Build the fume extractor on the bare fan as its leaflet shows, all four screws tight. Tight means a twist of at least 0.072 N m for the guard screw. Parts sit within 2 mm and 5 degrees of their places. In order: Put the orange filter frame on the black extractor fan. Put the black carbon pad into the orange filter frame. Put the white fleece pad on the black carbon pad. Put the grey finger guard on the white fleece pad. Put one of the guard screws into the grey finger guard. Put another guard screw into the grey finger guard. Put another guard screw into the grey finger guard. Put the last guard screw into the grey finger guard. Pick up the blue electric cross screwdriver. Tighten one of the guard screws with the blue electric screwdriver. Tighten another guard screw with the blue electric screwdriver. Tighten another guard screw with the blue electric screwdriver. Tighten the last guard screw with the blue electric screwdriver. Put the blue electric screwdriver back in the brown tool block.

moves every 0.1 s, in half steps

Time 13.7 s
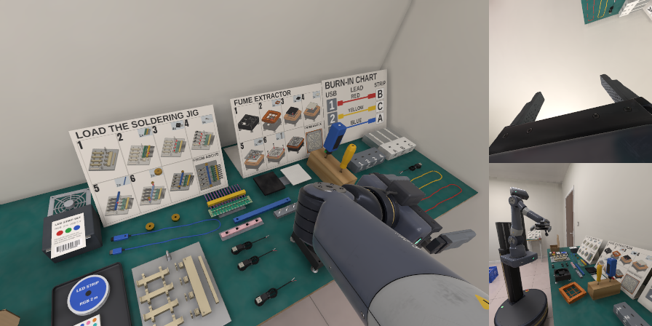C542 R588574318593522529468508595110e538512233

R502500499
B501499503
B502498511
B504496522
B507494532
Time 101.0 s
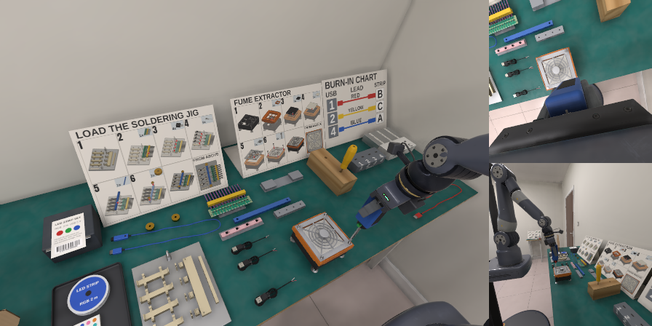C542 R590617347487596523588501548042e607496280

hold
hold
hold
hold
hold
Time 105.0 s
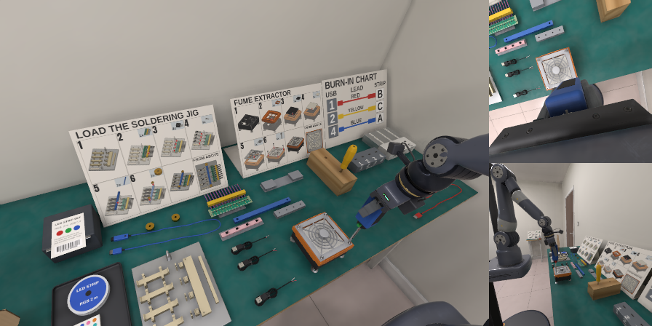C542 R590617347487596523588501548042e607496280

hold
hold
hold
hold
hold
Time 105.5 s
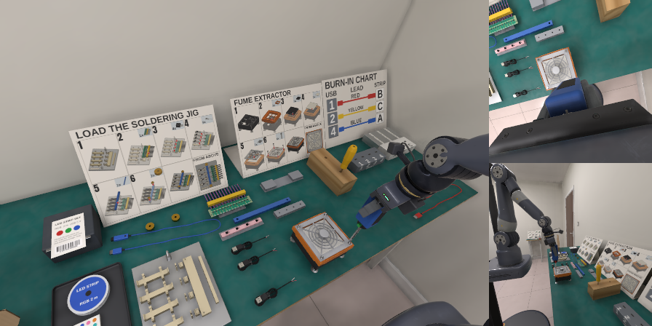C542 R590617347487596523588500548042e607496280

hold
hold
hold
hold
hold
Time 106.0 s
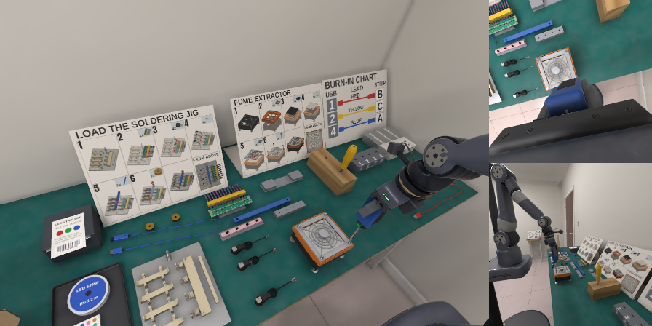C542 R590617347487596523588500548042e607496280

hold
hold
hold
hold
hold
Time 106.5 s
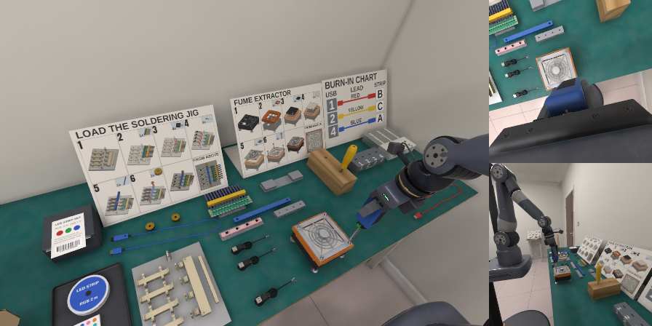C542 R590617347487596523588500548042e607496280

hold
hold
hold
hold
hold
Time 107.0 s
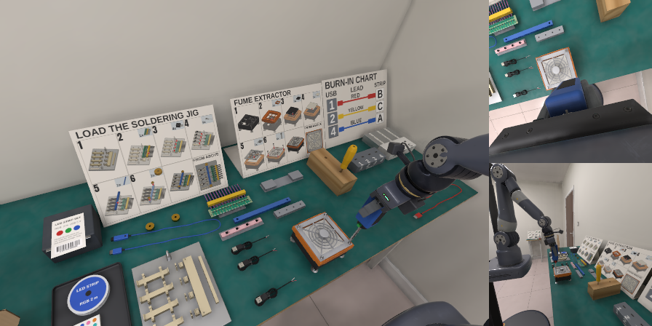C542 R590617347487596523588501548042e607496280

hold
hold
hold
hold
hold
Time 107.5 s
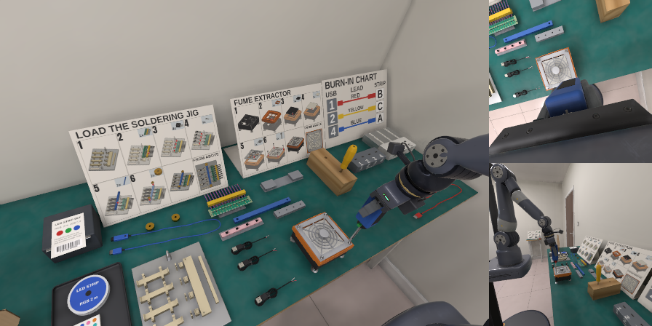C542 R590617347487596523588500548042e607496280

hold
hold
hold
hold
hold
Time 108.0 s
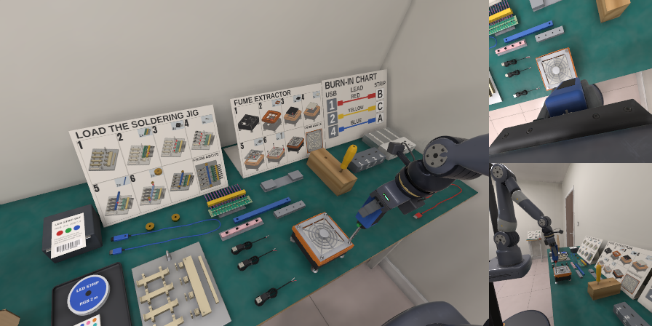C542 R590617347487596523588500548042e607496280

hold
hold
hold
hold
hold
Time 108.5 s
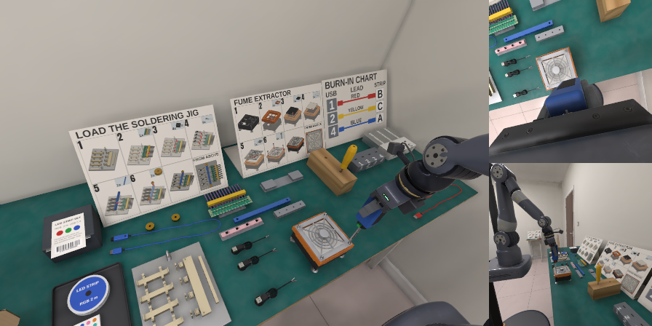C542 R590617347487596523588501548042e607496280

hold
hold
hold
hold
hold
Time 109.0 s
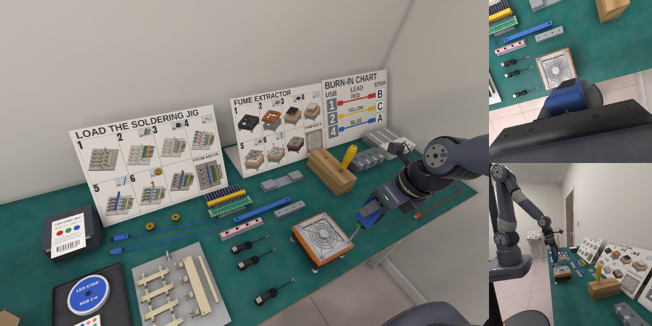C542 R590617347487596523588500548042e607496280

hold
hold
hold
hold
hold
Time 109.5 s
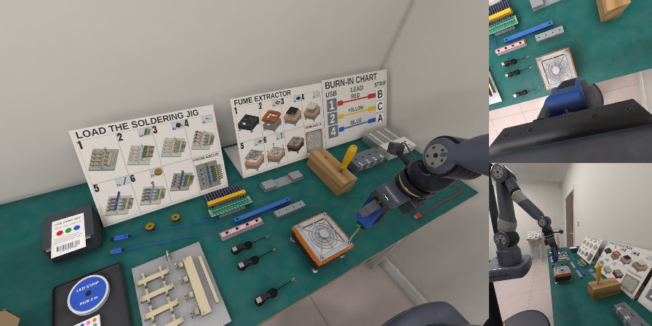C542 R590617347487596523588501548042e607496280

hold
hold
hold
hold
hold
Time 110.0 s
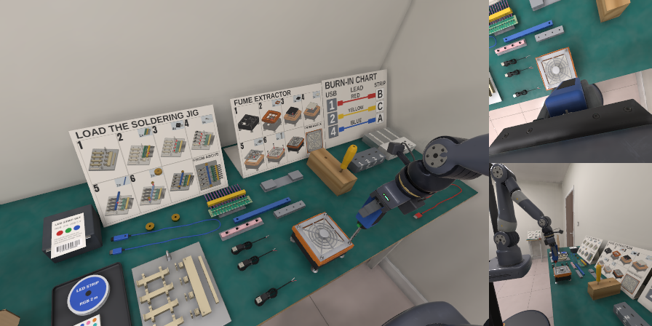C542 R590617347487596523588500548042e607496280

hold
hold
hold
hold
hold
